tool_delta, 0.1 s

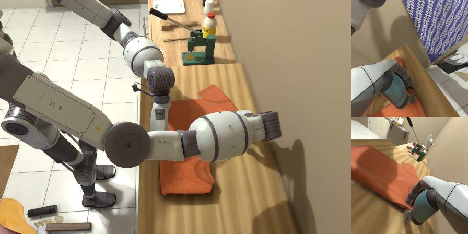R 259 891 586, 0 100 -1, -7 1 100, 23, tips 21 36 154, 30 79 155, 6 80 155. L -67 891 564, 0 100 0, -7 0 100, 23, tips 22 -36 153, 30 -79 155, 6 -80 154. Base. Camera 922, 0 80 60, 100 0 0

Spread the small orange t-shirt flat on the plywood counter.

R500495498500500500499t500500500i500500500m500500500 L500494497500500500499t500500500i500500500m500500500 B500500500
